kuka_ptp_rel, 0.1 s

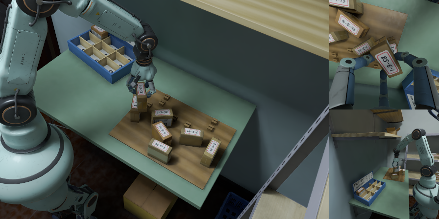R joints 35 14 113 3 48 -109, 351 -246 201, 0 -1 -100, 31 95 -1, 46, tips 0 -30 146, 30 17 147, -26 13 146. Torso joints 310. Base. Camera -302 -671 1047, 57 28 -78, 53 -85 8

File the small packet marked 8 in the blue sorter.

PTP_REL {A1 -3.24, A2 -0.45, A3 0.83, A4 -0.36, A5 -0.50, A6 1.30}
GRIP(31.4)
